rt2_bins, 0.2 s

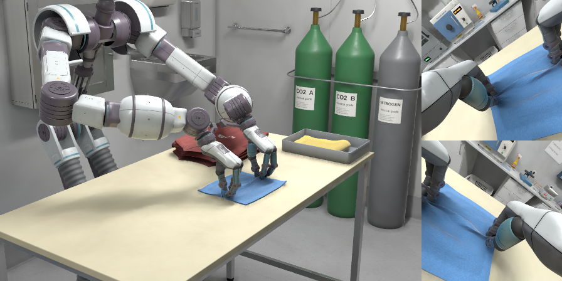R 838 -186 24, 2 0 -100, 100 -1 2, 1, tips 22 43 155, 31 63 155, 6 66 155. L 843 14 24, 1 0 -100, -100 0 -1, 1, tips 22 -43 154, 29 -65 155, 6 -63 154. Base. Camera 1875 -1728 764, -56 78 -29, 81 58 0

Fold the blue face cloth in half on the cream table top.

0 128 128 132 128 128 128 255 128 128 128 128 128 128 128 128 128 128 128 132 129 126 128 255 128 128 128 128 128 128 128 128 128 128 128 128
